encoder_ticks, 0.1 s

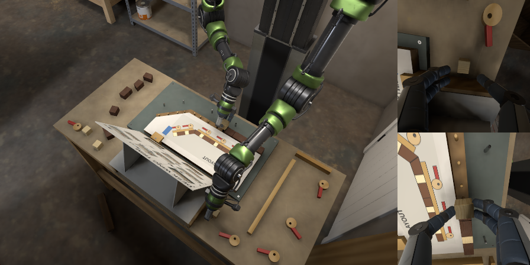R joints -53 -21 111 -34 -67 -119, 298 -27 97, 0 1 -100, -100 0 0, 28, tips 0 -21 144, 12 23 146, -12 23 146. L joints -8 18 66 -11 -46 -163, 633 155 83, -1 0 -100, 100 7 -1, 49, tips 0 33 145, 12 -33 147, -12 -33 147. Torso joints 823. Base. Camera 907 288 1094, -42 -32 -85, -59 81 -1
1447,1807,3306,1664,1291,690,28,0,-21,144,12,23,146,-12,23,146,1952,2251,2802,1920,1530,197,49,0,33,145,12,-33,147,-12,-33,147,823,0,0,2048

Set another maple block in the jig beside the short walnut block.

1459,1814,3293,1681,1296,659,13,0,4,133,12,-1,137,-12,-2,136,1952,2251,2802,1921,1530,197,49,0,34,145,12,-33,147,-12,-32,147,823,0,0,2048
